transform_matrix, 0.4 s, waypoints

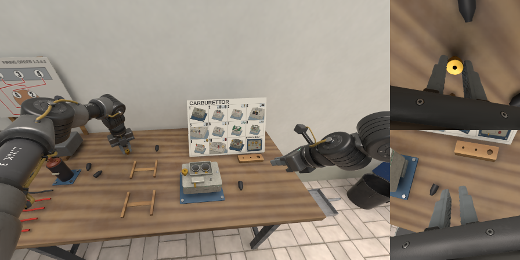R 520 -249 1036, 46 34 -82, 59 -81 0, 14. L 636 443 882, 0 0 -100, 66 -75 0, 24. Base. Camera 136 10 1475, 77 9 -63, 12 -99 0
right matrix: 0.659 0.592 0.463 0.520 0.485 -0.806 0.339 -0.249 0.574 0.001 -0.819 1.036; gripper: 0.014
left matrix: 0.748 0.663 0.001 0.636 0.663 -0.748 0.000 0.443 0.001 0.000 -1.000 0.882; gripper: 0.024
base: 0.000 0.000 0.000

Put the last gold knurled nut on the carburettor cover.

right matrix: 0.659 0.592 0.463 0.520 0.485 -0.806 0.340 -0.250 0.574 0.001 -0.819 1.036
left matrix: 0.699 0.715 -0.001 0.631 0.715 -0.699 -0.001 0.424 -0.001 0.000 -1.000 0.953; gripper: 0.000
